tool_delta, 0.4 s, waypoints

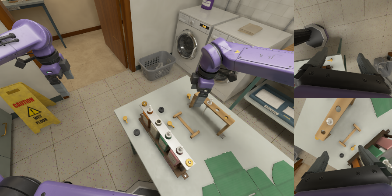R 220 439 369, 0 100 0, -12 0 -99, 94. L -342 394 389, 0 100 0, -18 0 98, 93. Base. Camera 649, 0 78 63, 100 0 0

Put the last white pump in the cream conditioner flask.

R595468517500501500500 L500500500500500500500 B500500500
